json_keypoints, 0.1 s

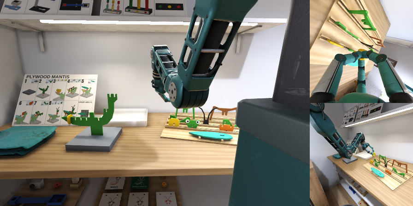R 539 -64 914, 18 -68 -71, -29 -72 62, 1, tips 0 -6 152, 6 3 152, -12 7 152. Base. Camera -142 180 1073, 95 -18 -24, -19 -98 0
{"arm": {"points": [518.1, 18.2, 999.3, 542.6, -55.9, 907.6, 536.3, -71.4, 920.9], "thumb": [0.0, -6.4, 151.6], "index": [5.7, 3.3, 151.6], "middle": [-12.0, 6.9, 152.4]}, "base": [0.0, 0.0, 0.000]}

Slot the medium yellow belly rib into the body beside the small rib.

{"arm": {"points": [518.3, 39.4, 1004.3, 547.3, -31.1, 910.6, 540.3, -51.4, 927.7], "thumb": [0.0, 9.2, 142.8], "index": [-13.7, -7.3, 137.2], "middle": [10.2, -5.6, 137.7]}, "base": [0.1, 0.0, 0.000]}
